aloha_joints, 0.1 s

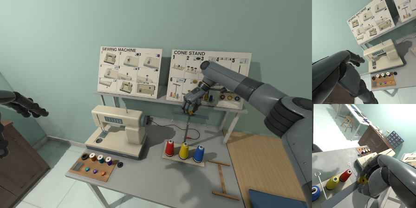R joints 82 51 -70 53 128 -88 -82, 659 -225 320, -1 -1 -100, -19 98 -1, 19, tips 16 30 123, 25 66 124, 6 65 123, -13 40 63. L joints -9 83 58 127 -87 99 -145, 361 300 518, 5 -4 -100, -100 -7 -5, 96, tips 17 13 122, 29 -106 123, 6 -107 125, -18 -107 121. Torso joints 734. Base. Head -3 34. Camera 140 -4 728, 83 -5 -56, -5 -100 0
[-0.155, 1.453, 1.009, 2.218, -1.518, 1.732, -2.530, 1.00, 0.017, 0.013, 0.122, 0.029, -0.106, 0.123, 0.006, -0.107, 0.125, -0.018, -0.107, 0.121, 1.439, 0.891, -1.226, 0.925, 2.235, -1.540, -1.424, 0.20, 0.016, 0.030, 0.123, 0.025, 0.066, 0.124, 0.006, 0.065, 0.123, -0.013, 0.040, 0.063, 0.734, 0.000, 0.000, 0.000, -0.054, 0.593]

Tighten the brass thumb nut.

[-0.156, 1.450, 1.011, 2.222, -1.519, 1.733, -2.530, 1.00, 0.017, 0.013, 0.122, 0.029, -0.106, 0.123, 0.006, -0.107, 0.125, -0.018, -0.107, 0.121, 1.408, 1.103, -1.278, 1.271, 2.207, -1.196, -1.009, 0.05, 0.018, 0.045, 0.118, 0.024, 0.057, 0.121, 0.006, 0.058, 0.121, -0.013, 0.040, 0.060, 0.735, 0.000, 0.000, 0.000, -0.054, 0.593]
